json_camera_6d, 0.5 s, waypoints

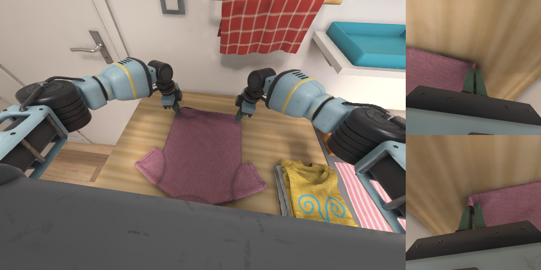R 164 -83 671, -18 51 84, -15 83 -53, 7. L -119 -114 695, 17 55 82, 13 -83 54, 3. Base. Head 8 55. Camera 534, 0 -57 -82
{"right": {"position": [0.164, -0.083, 0.671], "rotation": [0.973, 0.219, 0.073, -0.147, 0.833, -0.533], "gripper": 0.007}, "left": {"position": [-0.119, -0.114, 0.695], "rotation": [-0.976, -0.012, 0.216, 0.129, -0.834, 0.536], "gripper": 0.003}, "base": [0.000, 0.000, 0.000], "head": [0.139, 0.959]}

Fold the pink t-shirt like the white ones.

{"right": {"position": [0.166, -0.097, 0.681], "rotation": [0.975, 0.210, 0.074, -0.154, 0.878, -0.453], "gripper": 0.027}, "left": {"position": [-0.117, -0.130, 0.706], "rotation": [-0.974, -0.018, 0.226, 0.123, -0.880, 0.458], "gripper": 0.026}, "base": [0.000, 0.000, 0.000], "head": [0.139, 0.958]}
